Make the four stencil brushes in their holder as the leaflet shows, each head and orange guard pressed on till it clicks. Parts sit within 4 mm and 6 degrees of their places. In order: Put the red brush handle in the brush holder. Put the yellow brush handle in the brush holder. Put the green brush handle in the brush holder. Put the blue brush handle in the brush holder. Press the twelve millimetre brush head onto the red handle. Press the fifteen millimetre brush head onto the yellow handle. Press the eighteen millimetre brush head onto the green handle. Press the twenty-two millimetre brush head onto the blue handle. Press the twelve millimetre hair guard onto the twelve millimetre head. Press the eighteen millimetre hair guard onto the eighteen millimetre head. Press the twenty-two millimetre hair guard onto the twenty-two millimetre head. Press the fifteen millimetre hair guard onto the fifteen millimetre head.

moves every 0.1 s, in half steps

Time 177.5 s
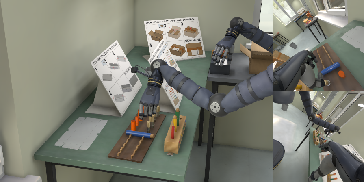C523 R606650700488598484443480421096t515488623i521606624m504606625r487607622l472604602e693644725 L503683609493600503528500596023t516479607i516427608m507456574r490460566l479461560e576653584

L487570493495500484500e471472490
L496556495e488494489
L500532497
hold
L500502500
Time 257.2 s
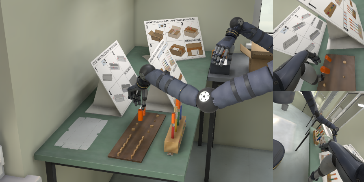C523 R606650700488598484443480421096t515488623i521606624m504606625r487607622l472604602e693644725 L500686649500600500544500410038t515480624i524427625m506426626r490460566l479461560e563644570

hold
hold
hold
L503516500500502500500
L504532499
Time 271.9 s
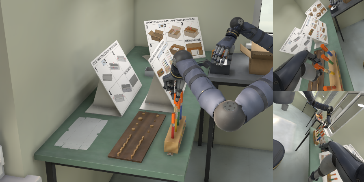C523 R606650700488598484443479421096t515488623i521606624m504606625r487607622l472604602e693644725 L537655602500600500518500402009t515464623i523439625m506439625r490457556l478458551e567629508

Lt502477490i498513495m499513494
hold
Lt501483493i499509496m500509495
L499502498503500500500t501486495i499508497m500508497
L499506496507500499500
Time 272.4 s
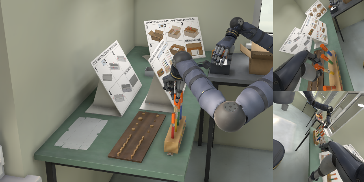C523 R606650700488598484443479421096t515488623i521606624m504606625r487607622l472604602e693644725 L537656602500600501518501402010t514464623i524440624m506439625r490457556l478458551e568630508

L501510494509500498500t501483494i498509497m500509496
L499512496
L502514499
L500514500t502481493
L500516500
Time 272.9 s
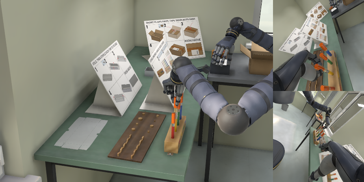C523 R606650700488598484443479421096t515488623i521606624m504606625r487607622l472604602e693644725 L537660602501600504518504402010t514465623i523440624m506439625r490457556l478458551e570631505

L500526500
L500534500e507502492
L500538500e508506494
L499538498
L500532500
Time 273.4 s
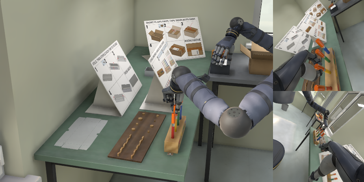C523 R606650700488598484443479421096t515488623i521606624m504606625r487607622l472604602e693644725 L537669602501600505518505402010t515464623i523440624m506439624r490457556l478458551e572633505

L500524500
L502526499500500500500t502478491i498511496m499511495
L500528497t503474488i498513494m499513494
L500526497t504469485i498516494m499515494
L500520497t506466482i498515494m500515493
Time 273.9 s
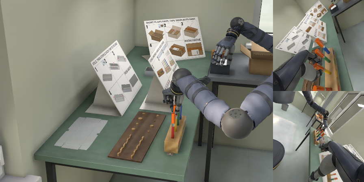C523 R607650700487598484443479421096t515488623i521606624m504606625r487607622l472604602e693644725 L537670602499600506519506402008t514463623i524440624m505440624r490457556l478458551e572634504

L500506497t506465481i497516494m500516492
L500494497t506467482i496516494m500516492
L500486500t505469484i496516494
L500484500t505471485i497515494m499516492
L502488499t504473487i497515494m499515493
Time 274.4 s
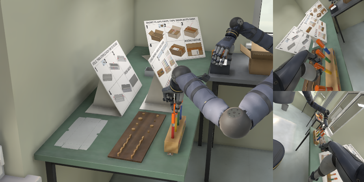C523 R606650700488598484443479421096t515488623i521606624m504606625r487607622l472604602e693644725 L537667602501600505518505402009t515463623i525439625m507439624r490457556l478458551e572633504

Lt504474488i497513495m499514494
Lt503475489m499513494
Lt503476490i497512496
L500502500t503477490m499512494
L500510500i497511496
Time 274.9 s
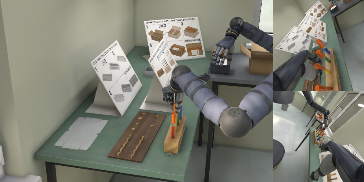C523 R606650700488598484443479421096t515488623i521606624m504606625r487607622l472604602e693644725 L537667602500600505518505402009t515463623i524439625m506439624r490457556l478458551e572633504

L502516499t503478491m499512495
Lt503477490
L500502500t502486495i499507498m500507497
Lt500497499i500501500m500501500
Lt500501500i500499500m501499500
Lt500502500i500497500m500497500
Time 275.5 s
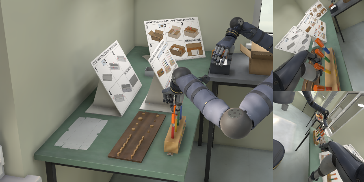C523 R606650700488598484443479421096t515488623i521606624m504606625r487607622l472604602e693644725 L537669602501600505518505402012t515465623i524438625m506438625r490457556l478458551e572634504

Lt500503500i500496500m500496500
Lm500497500
Lt500503500r500500501
Lt500504500i500501500r500501502l500501501
L500492500t500508500i500496500m500495500r500502506l501502505
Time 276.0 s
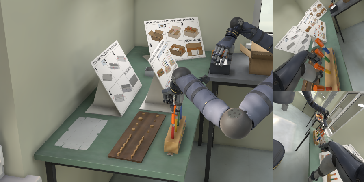C523 R606650700488598484443479421096t515488623i521606624m504606625r487607622l472604602e693644725 L537669602501600505518505402020t515470623i524434625m506435625r490458557l478459552e572634504

L500472500t500507501r500501504l500501504
L500446500t500506501m500496501r500501506l501501506
L502420499r500501505
L512410493l501501503
L535416482r500500502
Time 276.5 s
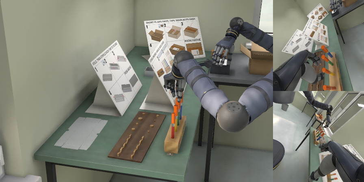C523 R606650700488598484443479421096t515488623i521606624m504606625r487607622l472604602e693644725 L539651601500600505518505402032t514477624i524430625m506430626r490460565l479461559e570628505

L556434470t501506500i500494500m500494500r500500501l500500501
L573456459t501511500i500488500m500488500r500500501l500500501
L575476460
L560486469
L536492481
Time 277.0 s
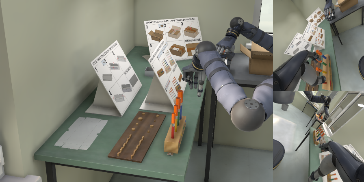C523 R606650700488598484443479421096t515488623i521606624m504606625r487607622l472604602e693644725 L556642592500600505519505402054t515487624i524418625m506418626r490460566l479461560e577621494

L515496493
L504500499
hold
hold
hold
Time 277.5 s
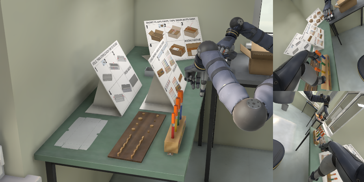C523 R606650700488598484443479421096t515488623i521606624m504606625r487607622l472604602e693644725 L557642591501600505518505402055t515488624i524418625m506418626r490460566l479461560e578620492

hold
hold
hold
hold
hold
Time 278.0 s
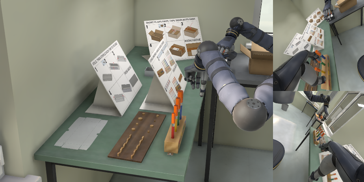C523 R606650700488598484443479421096t515488623i521606624m504606625r487607622l472604602e693644725 L557642591501600505518505402055t515488624i524418625m506418626r490460566l479461560e578620492

done
